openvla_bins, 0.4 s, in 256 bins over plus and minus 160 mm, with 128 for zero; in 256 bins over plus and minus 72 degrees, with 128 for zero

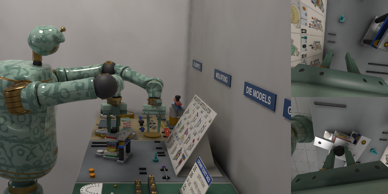R -146 147 1542, -4 98 19, 93 -4 36, 29. L 38 159 1636, -4 100 -1, -100 -4 2, 39. Base. Camera 1426, 3 -98 -19

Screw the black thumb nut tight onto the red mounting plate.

127 128 128 124 208 144 41 128 128 128 128 128 128 89 128 128 128
